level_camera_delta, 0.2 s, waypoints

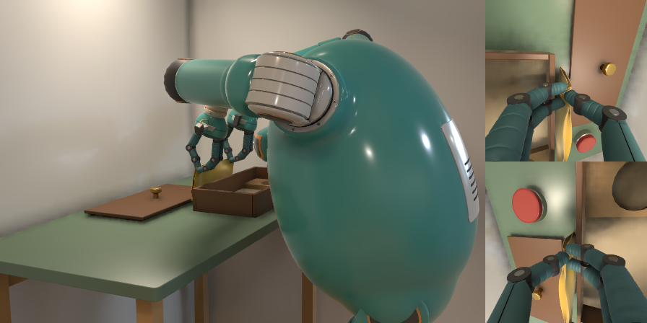R -34 267 1779, -28 95 13, 86 31 -41, 0, tips 0 -5 142, 12 8 144, -12 7 144. L -114 268 1616, -28 95 14, -85 -32 42, 0, tips 0 6 142, 12 -7 144, -12 -7 144. Base. Camera 377, 0 16 99, 100 1 0

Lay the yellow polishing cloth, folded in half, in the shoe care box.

R526524487496500492501t500516490i500485493m500485493 L526524487496500492501t500483490i500513494m500514493 B500500500
